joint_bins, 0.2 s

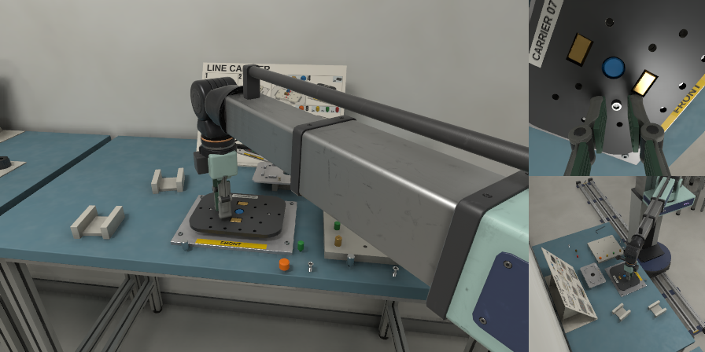R joints 50 90 162 161 0 -91 100, 552 -600 897, 0 0 -100, -50 86 0, 20. Torso joints 630. Base. Camera 385 -22 1279, 12 -88 -46, -99 -14 0

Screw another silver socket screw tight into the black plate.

129 130 124 124 128 126 104 53 128 128 128 128
